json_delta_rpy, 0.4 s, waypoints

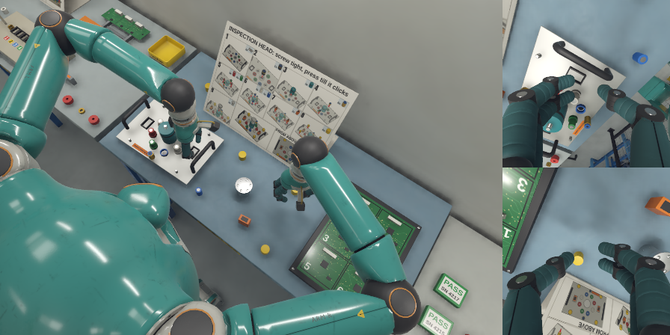R 417 -198 101, 0 0 -100, -59 81 -1, 30, tips 0 -24 145, 12 23 147, -12 23 147. L 362 111 110, 2 3 -100, -87 -50 -3, 28, tips 0 23 145, 12 -22 146, -12 -22 147. Base. Camera 99 -273 897, 36 24 -90, 60 -80 2

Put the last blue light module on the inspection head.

{"right": {"position": {"x": -0.1, "y": 0.1, "z": 0.1}, "thumb": {"thumb_x": 0.0, "thumb_y": 0.4, "thumb_z": 0.1}, "index": {"index_x": 0.0, "index_y": -0.1, "index_z": 0.1}, "middle": {"middle_x": 0.0, "middle_y": 1.0, "middle_z": -0.8}}, "left": {"position": {"x": -68.6, "y": -61.7, "z": -35.9}, "rotation": {"roll": -1.8, "pitch": 1.3, "yaw": -19.4}, "thumb": {"thumb_x": 0.0, "thumb_y": 0.3, "thumb_z": 0.1}, "index": {"index_x": 0.0, "index_y": -0.7, "index_z": -0.2}, "middle": {"middle_x": 0.0, "middle_y": 0.1, "middle_z": 0.1}}}
